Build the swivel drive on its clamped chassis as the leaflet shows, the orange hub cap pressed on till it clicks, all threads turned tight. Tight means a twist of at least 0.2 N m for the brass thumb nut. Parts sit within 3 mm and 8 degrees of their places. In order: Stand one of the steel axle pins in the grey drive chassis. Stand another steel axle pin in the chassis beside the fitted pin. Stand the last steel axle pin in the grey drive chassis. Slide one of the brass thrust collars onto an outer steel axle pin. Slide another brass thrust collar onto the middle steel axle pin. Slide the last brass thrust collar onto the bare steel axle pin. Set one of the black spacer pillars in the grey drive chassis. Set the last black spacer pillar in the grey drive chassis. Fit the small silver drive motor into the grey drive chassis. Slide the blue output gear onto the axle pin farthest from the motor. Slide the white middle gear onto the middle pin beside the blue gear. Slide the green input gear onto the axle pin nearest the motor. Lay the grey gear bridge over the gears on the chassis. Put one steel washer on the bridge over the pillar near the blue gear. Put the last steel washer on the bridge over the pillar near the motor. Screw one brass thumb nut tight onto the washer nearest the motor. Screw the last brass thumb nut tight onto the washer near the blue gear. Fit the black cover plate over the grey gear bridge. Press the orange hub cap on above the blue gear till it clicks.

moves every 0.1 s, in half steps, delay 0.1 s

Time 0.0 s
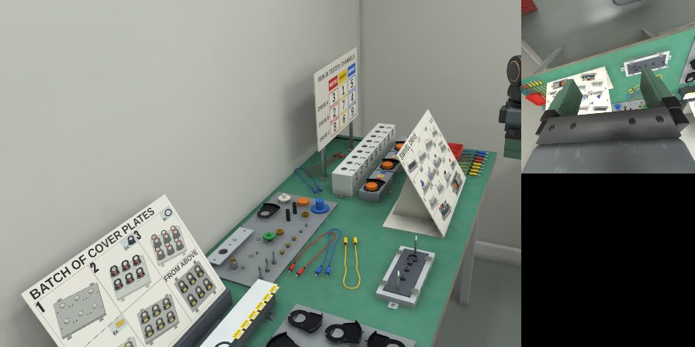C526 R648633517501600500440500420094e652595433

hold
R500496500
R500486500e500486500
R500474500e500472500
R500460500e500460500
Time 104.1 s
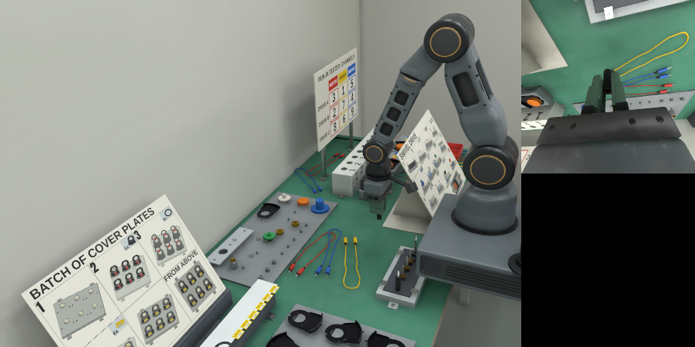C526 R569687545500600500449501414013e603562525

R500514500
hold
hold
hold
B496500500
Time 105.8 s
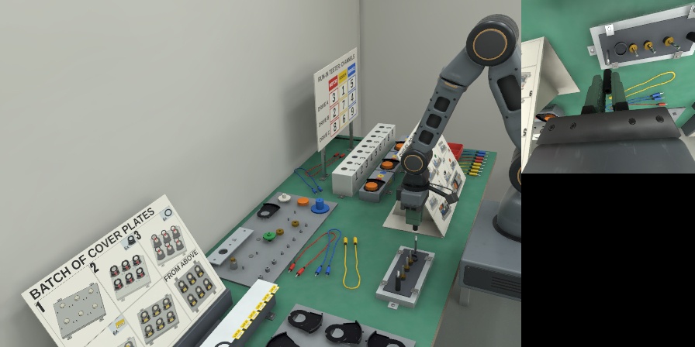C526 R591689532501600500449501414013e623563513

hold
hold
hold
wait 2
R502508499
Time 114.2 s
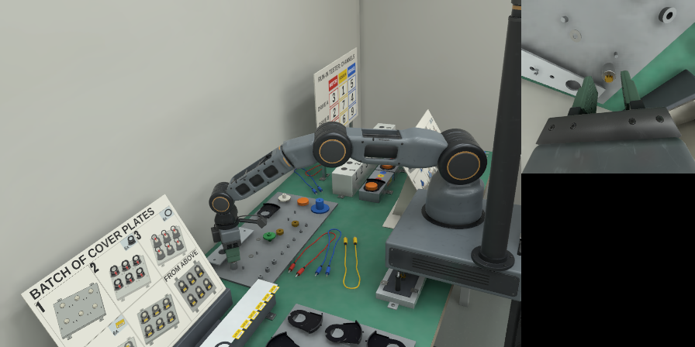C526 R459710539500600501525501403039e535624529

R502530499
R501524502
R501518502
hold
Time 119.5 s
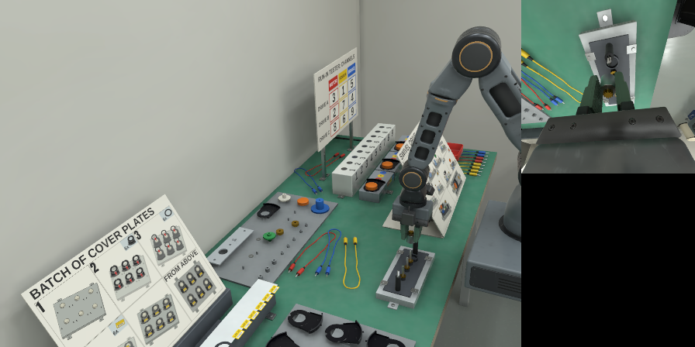C526 R589698525500600500586501449023e616569512

hold
hold
hold
hold
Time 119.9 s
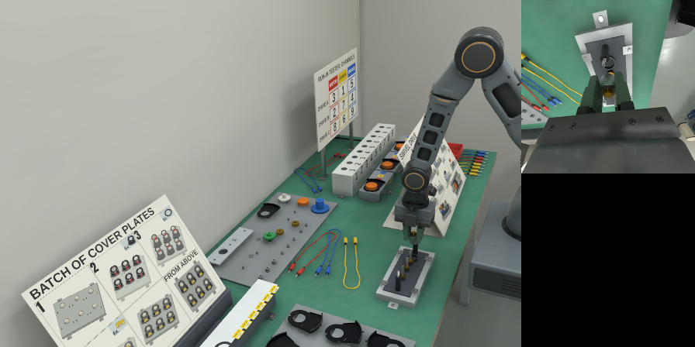C526 R589698525500600500586500449023e616569512

hold
hold
hold
hold
hold
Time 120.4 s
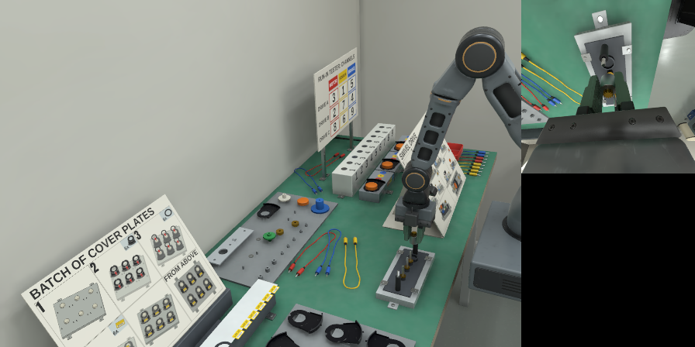C526 R589698525500600500586500449023e616569512

R500516500
R500534500
R498542501
R498540501
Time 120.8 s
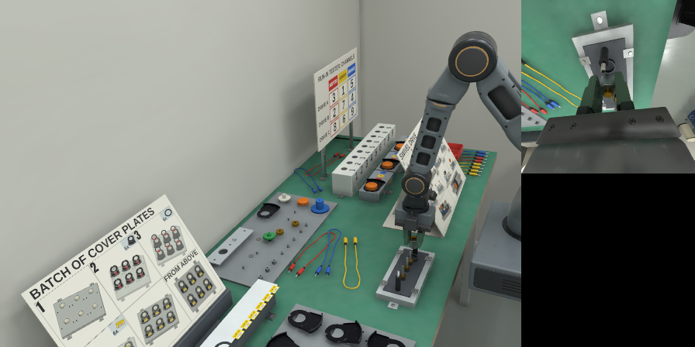C526 R589704525500600500586500449023e611573514

R500536500
R500528500
R500520500502500499500
R500514500
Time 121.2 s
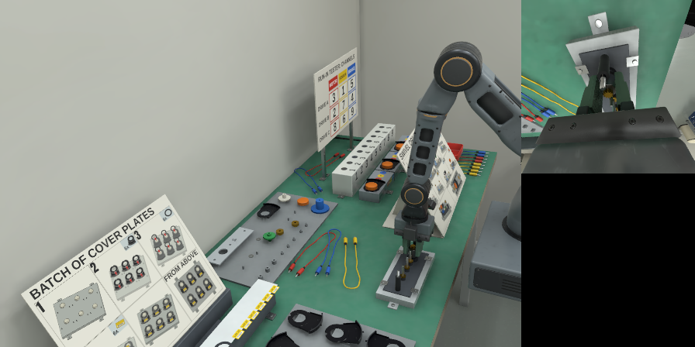C526 R589710525500600501586500449023e606578516

R500514500
R500514500
hold
hold
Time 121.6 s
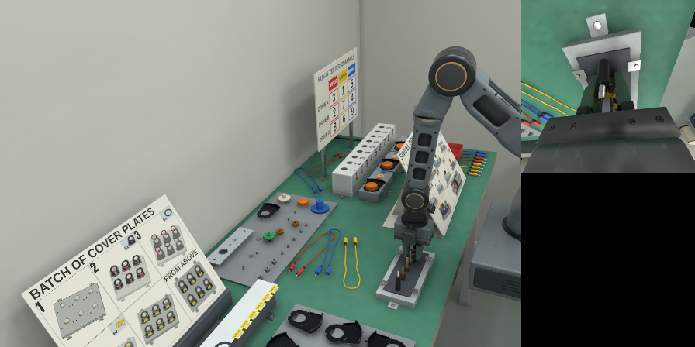C526 R589713525500600501586500449023e604580517

R500502500500500500510
R500502500500500500508
hold
hold
hold
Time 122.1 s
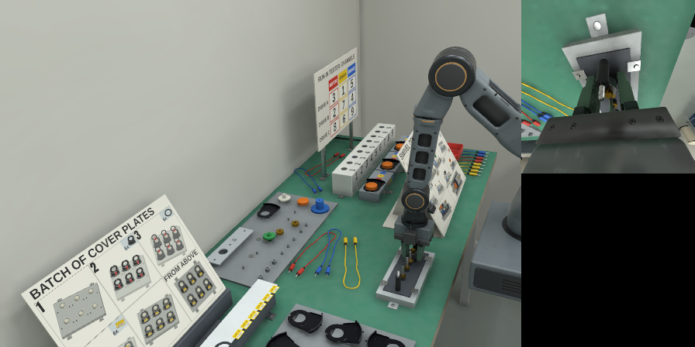C526 R589713525500600501586500449031e604580517

hold
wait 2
R500484500
R500466500
R500444500
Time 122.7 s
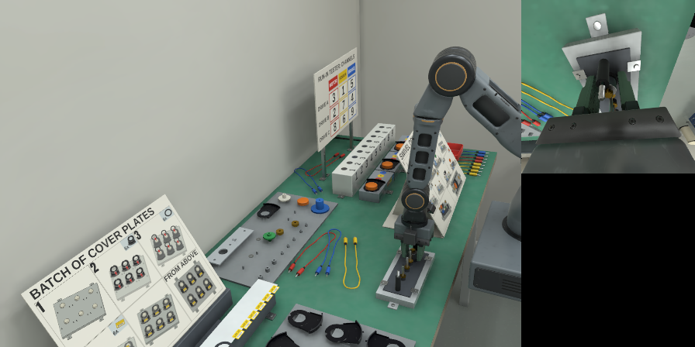C526 R588711525500600501586500449031e606577516

R500426500
R500408500
R500396500
R503390500
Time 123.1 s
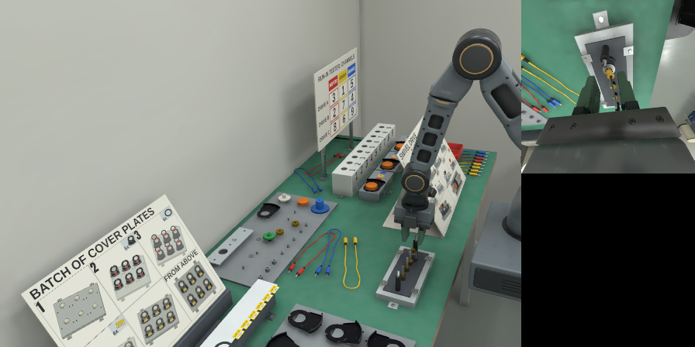C526 R589694525500600501586500449031e622565508

R501390502
R500390500
R497394502499502498513
R488418520499512498500
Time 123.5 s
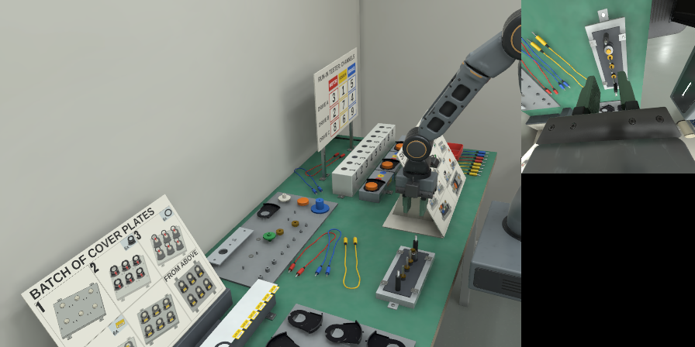C526 R589670525500600501586500449031e643558499

R475444543500524500500
R462474568500532500500
R453492583500536500500
R447500593500536500500
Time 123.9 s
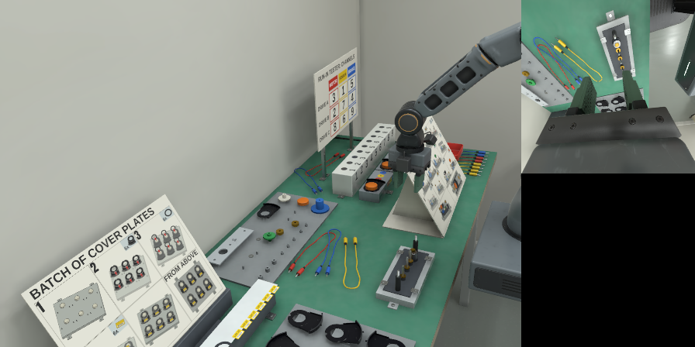C526 R583660536500600501575500434044e639559503

R443502596500534500500
R445502598500532500500
R445500598500532500500
R445500598501530502500
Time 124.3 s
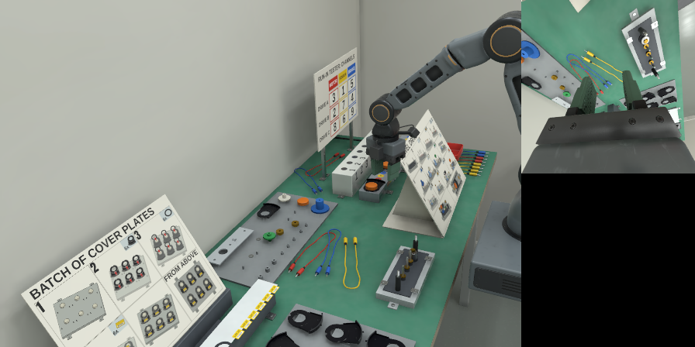C526 R572660556501600500557499418044e627565515

R445502598501530502500
R443502599501530502500
R443502599500530500500
R445500598500532500500
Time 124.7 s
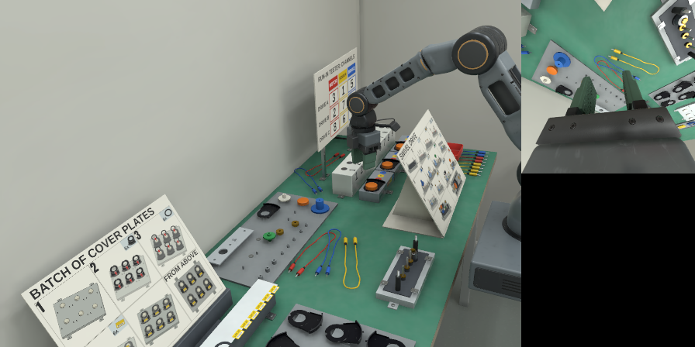C526 R561660577501600500537500407044e616575528

R445502595501534502500
R447502591501536502500
R452508581501536502500
R466534560501530502500
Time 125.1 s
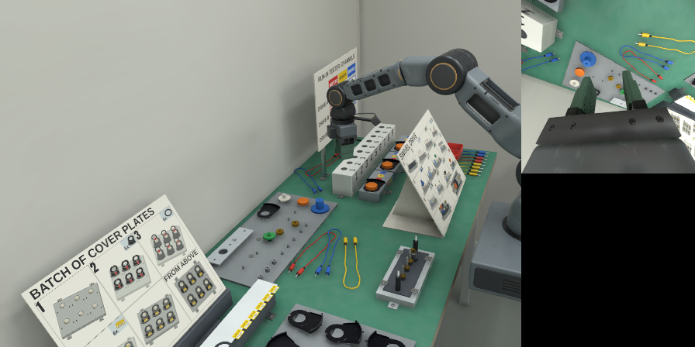C526 R550660596501600499513499401044e607592540

R479564537501522502500
R488590517500512500500
R495604507
R498610501
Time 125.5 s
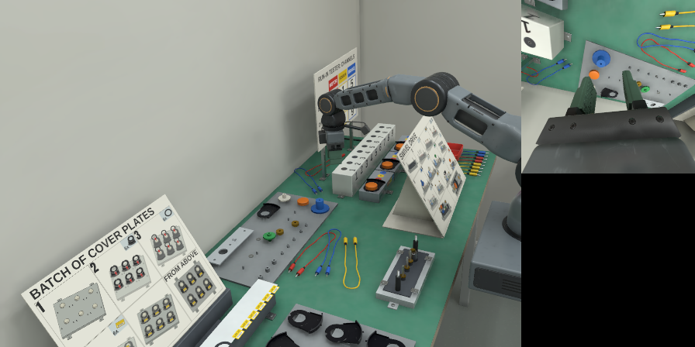C526 R546675604501600499499499400044e603605545

R500604500
R502596499
R500582500
R500568500
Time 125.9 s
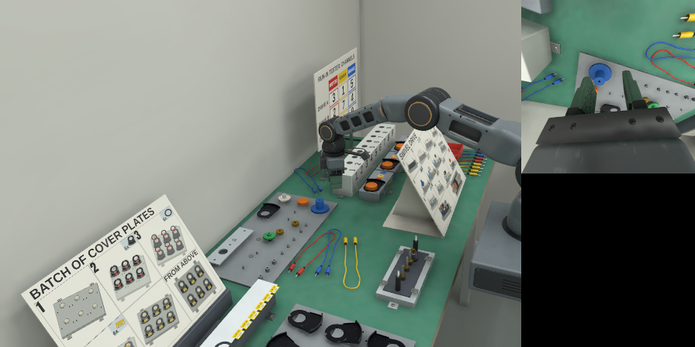C526 R546696604500600499499499400044e600616548

R500554500
R500540500
R500530500
R500514500
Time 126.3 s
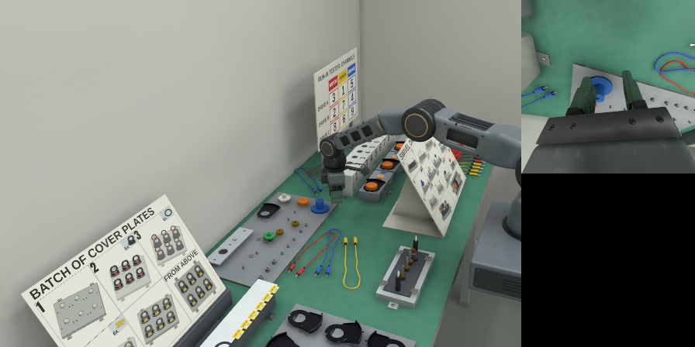C526 R546707604500600499499499400044e599622549

hold
hold
R500500500
B501500500
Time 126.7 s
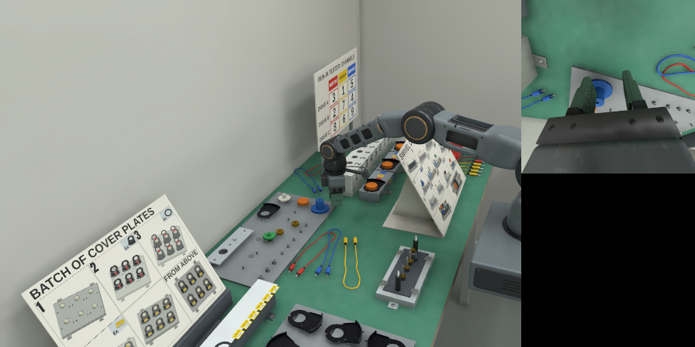C526 R546708604500600500499500400044e599622549

B510500500
B524500500
B536500500
B537500500
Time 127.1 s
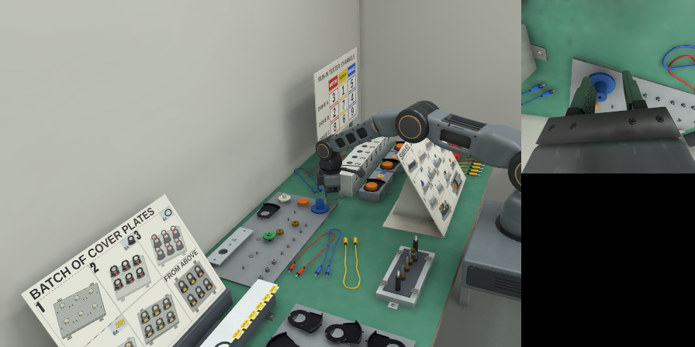C526 R539708608500600500499500400044e592622553

B528500500
hold
hold
hold
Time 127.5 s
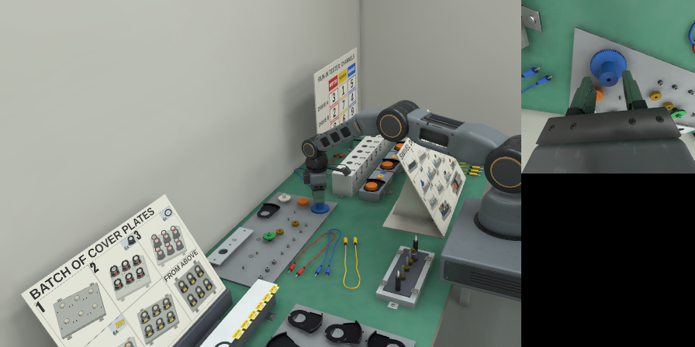C526 R533708612500600499499499400044e586622557

hold
hold
hold
hold
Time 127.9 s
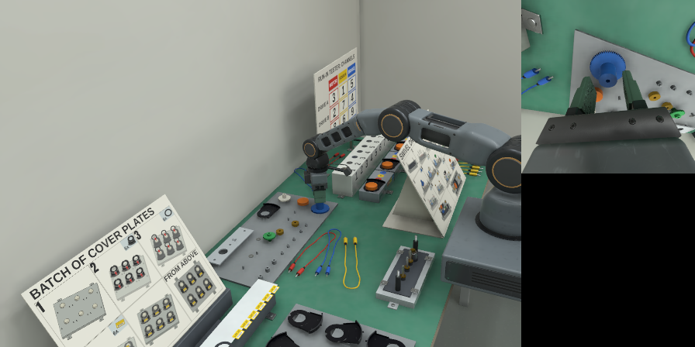C526 R533708612500600500499500400044e586622557

hold
hold
R500514500
R500528500
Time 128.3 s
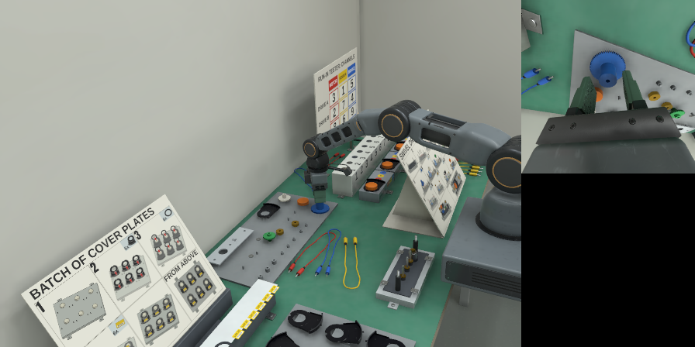C526 R533709612500600500499500400044e586623557

R500530500
R500524500
hold
hold
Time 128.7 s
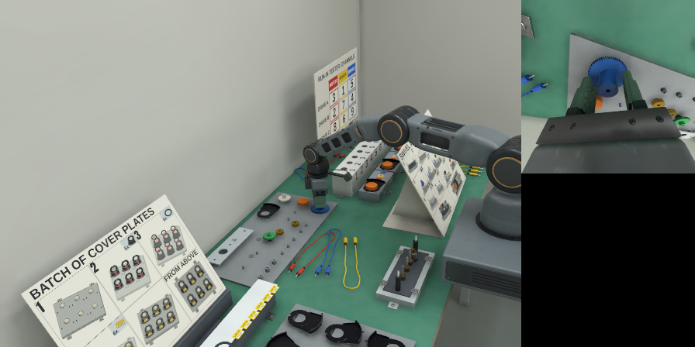C526 R533714612500600499499499400044e586627557

R500500500
R500500500500500500473
hold
hold
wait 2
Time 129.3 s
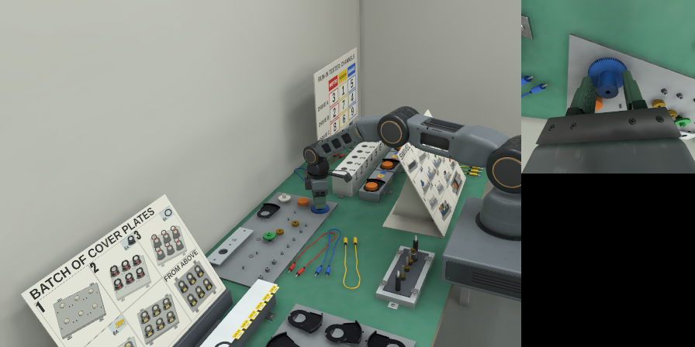C526 R533714612500600500499500400038e586627557

hold
hold
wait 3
R500486500
R500468497
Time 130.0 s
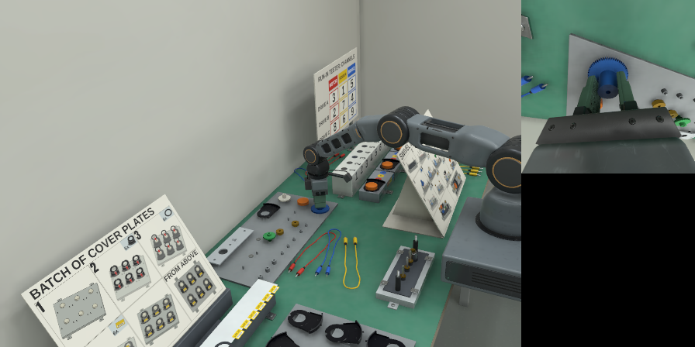C526 R533714612500600499499499400029e586626557

R504446489500502500500
R509436473500506500500
R521444443500512500500
R534462414499516498500
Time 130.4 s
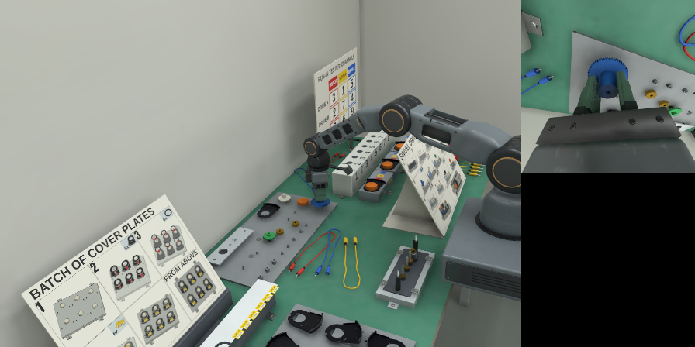C526 R534703608500600500496500400029e587610554

R540476399499518498500
R541484394500516500500
R542488392500514500500
R542488392499514498500
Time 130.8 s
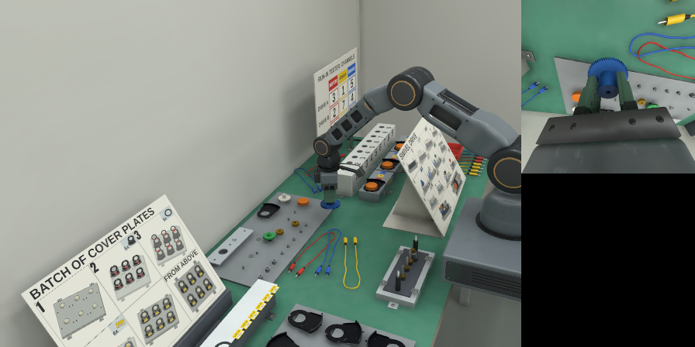C526 R542698586500600500484500401029e591591543

R541490394497514500500
R539490395497512500500
R540488396499512498500
R541488394500512500500
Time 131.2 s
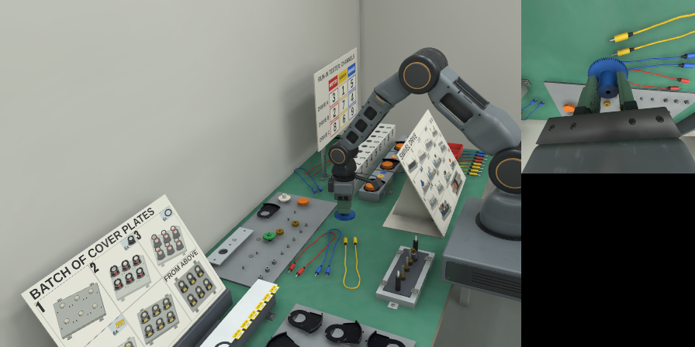C526 R550696564500600500475500403029e595579532

R539488395500512500500
R539488395499512498500
R539488395499512498500
R540488396497512500500
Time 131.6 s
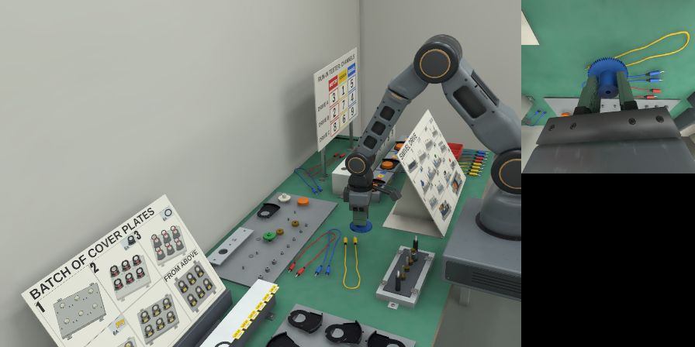C526 R558693542500600500467500406029e600571520

R539488398498514501500
R539490401500514500500
R533490410499514498500
R529492421497514500500
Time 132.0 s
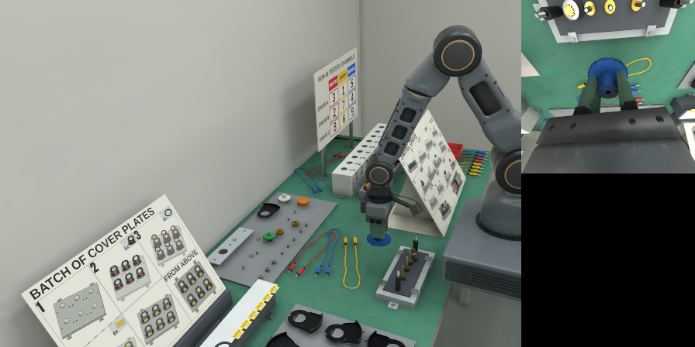C526 R567691520500600500458500409029e605566510

R522500437497512500500
R517508454500510500500
R509516473500506500500
R503520488
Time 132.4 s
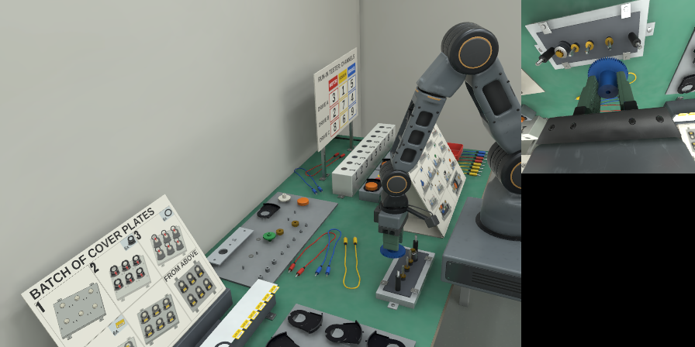C526 R571692508500600500450500413029e606565505

R500514497
hold
hold
hold
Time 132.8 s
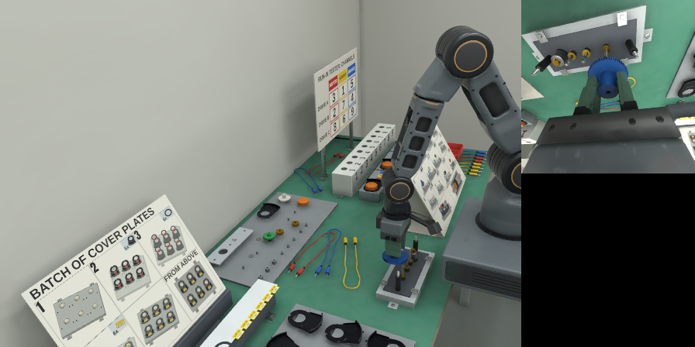C526 R571694507500600500450500413029e604566505

B499500500
B493500500
B484500500
R502498499500502500500 B482500500
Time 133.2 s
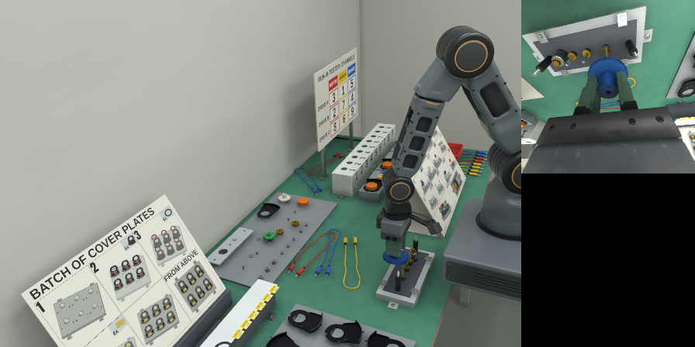C526 R572694506500600500450500413029e607566503

B489500500
hold
hold
hold
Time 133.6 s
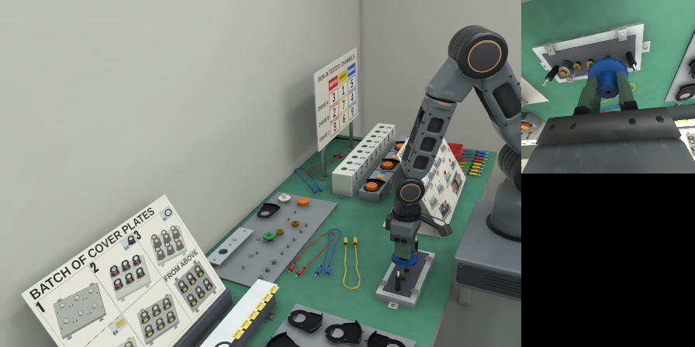C526 R576694504500600500449500414029e609566502

hold
hold
hold
hold
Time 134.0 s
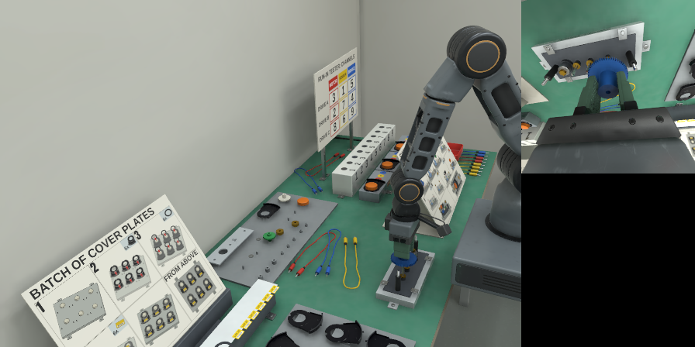C526 R576694504500600500449500414029e609566502

hold
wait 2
R500508500
R500516500
R499520498
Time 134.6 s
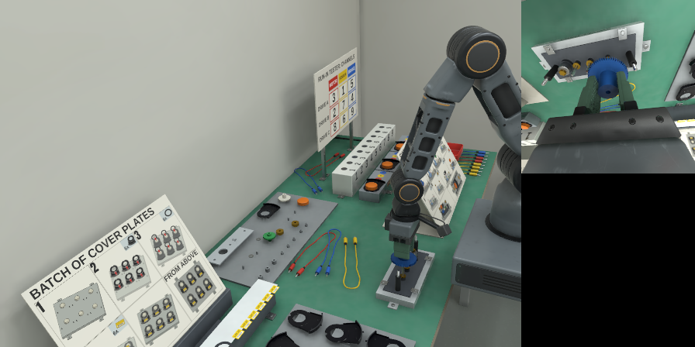C526 R576695504500600500449500414029e607567502

R500518500
R500514500
R500514500
R500518500
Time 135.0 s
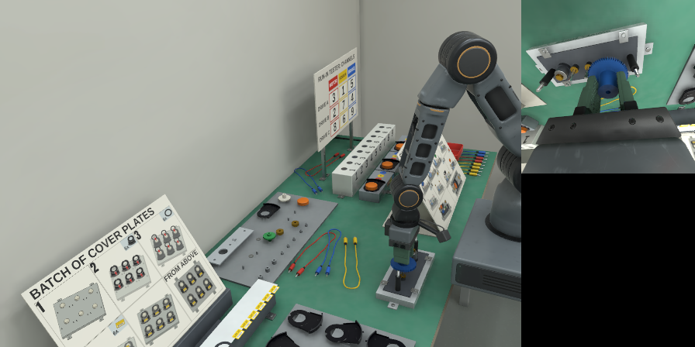C526 R576699504500600500449500414029e604569502

R500524500
R500528500
R500530500
R500524500
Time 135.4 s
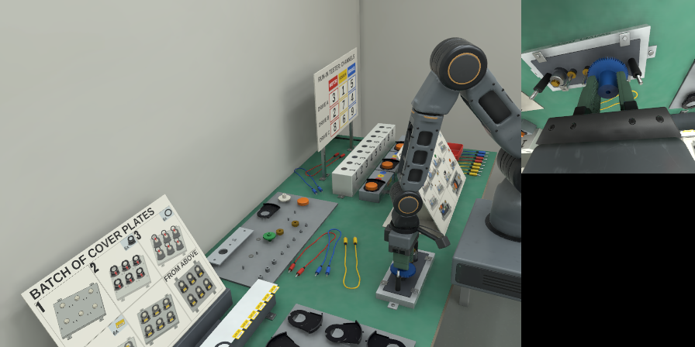C526 R576704504500600500449500414029e598573502

R500518500
hold
hold
hold
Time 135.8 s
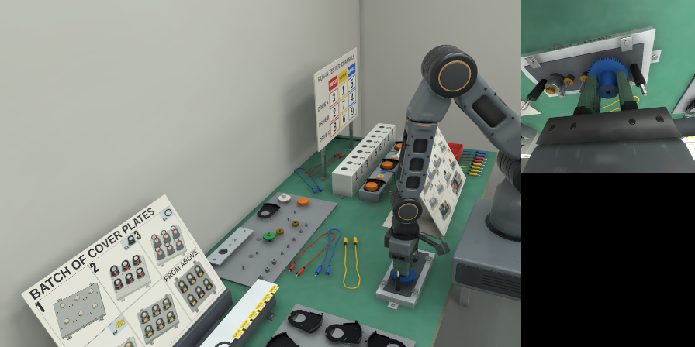C526 R576707504500600500449499414029e596575502

R500502500500500500510
R500502500500500500508
hold
hold
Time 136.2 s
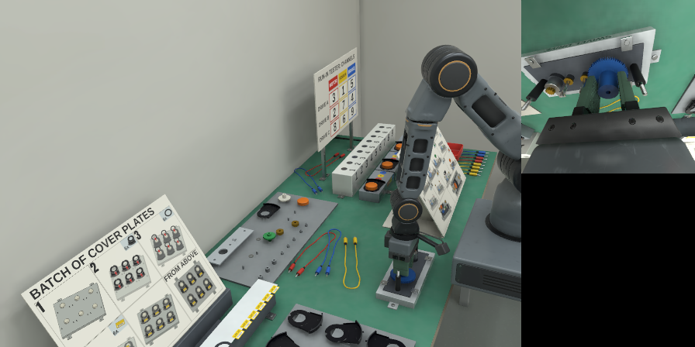C526 R576707504500600500449499414039e596575502

hold
hold
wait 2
R500484500
R500466503500500500493
